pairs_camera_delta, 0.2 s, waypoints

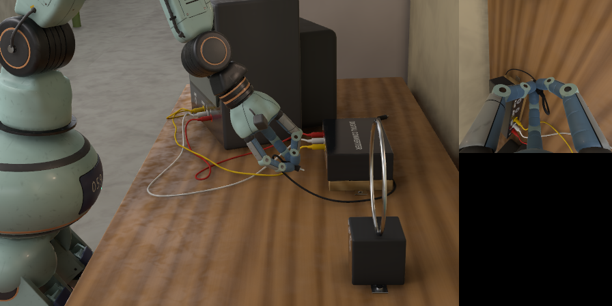R 114 16 1249, 62 75 23, -73 44 53, 4, tips 0 -7 144, 10 3 145, -12 4 145. Base. Camera 569, -6 -93 -35

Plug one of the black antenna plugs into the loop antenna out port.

position x=+3 y=-8 z=+7 rotation rx=-2.4 ry=-6.5 rz=-6.4 grip=-4 thumb thumb_x=+0 thumb_y=+1 thumb_z=+0 index index_x=-12 index_y=-2 index_z=-5 middle middle_x=+11 middle_y=-1 middle_z=-5 | base forward=+0 left=+0 turn_left=+0.0
